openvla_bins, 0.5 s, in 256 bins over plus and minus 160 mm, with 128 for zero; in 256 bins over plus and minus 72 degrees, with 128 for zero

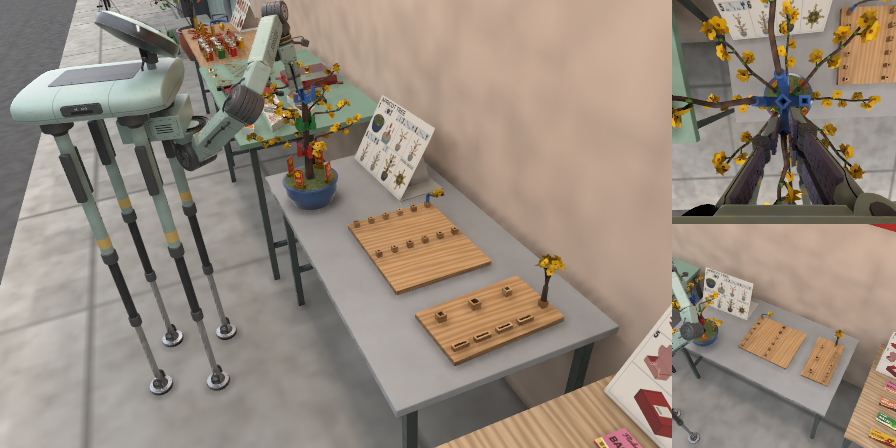R -143 -488 1842, 22 79 57, 30 51 -81, 12. Base. Camera 1070, -8 -83 -56

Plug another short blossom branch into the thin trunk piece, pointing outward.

129 132 131 128 128 128 0 128 128 128
